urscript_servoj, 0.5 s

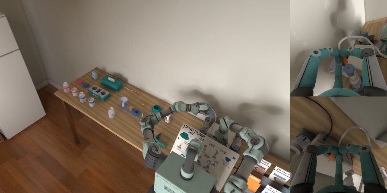R joints 113 7 -122 82 -86 76 127, 552 -12 128, 7 2 -100, -9 100 1, 2, tips 0 -9 133, 8 5 132, -7 5 131. L joints 64 45 -51 88 -74 37 -135, 673 144 275, 56 -82 -9, -81 -57 13, 0, tips 0 13 132, 6 -2 134, -4 -3 134. Torso joints 363. Base. Camera -581 -174 1468, 60 44 -67, 60 -80 1
servoj([1.9789, 0.1267, -2.1249, 1.4232, -1.4996, 1.3327, 2.2129]) # right
rq_move(252) # right
set_thumb([0.000, -0.009, 0.133]) # right
set_index([0.008, 0.005, 0.132]) # right
set_middle([-0.007, 0.005, 0.131]) # right
servoj([1.1173, 0.7852, -0.8924, 1.5276, -1.2870, 0.6496, -2.3626]) # left
rq_move(255) # left
set_thumb([0.000, 0.013, 0.132]) # left
set_index([0.006, -0.002, 0.134]) # left
set_middle([-0.004, -0.003, 0.134]) # left
set_torso([0.363])
set_base([0.000, 0.000, 0.0000])

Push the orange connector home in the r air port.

servoj([1.8276, 0.1053, -2.1341, 1.4659, -1.5818, 1.1611, 2.3892]) # right
rq_move(255) # right
set_thumb([0.000, 0.004, 0.123]) # right
set_index([-0.008, -0.004, 0.118]) # right
set_middle([0.007, -0.004, 0.119]) # right
servoj([1.0687, 0.7515, -0.8730, 1.4852, -1.2671, 0.6493, -2.4416]) # left
rq_move(245) # left
set_thumb([0.000, 0.001, 0.124]) # left
set_index([-0.014, 0.008, 0.117]) # left
set_middle([0.014, 0.008, 0.116]) # left
set_base([0.000, 0.000, 0.0001])
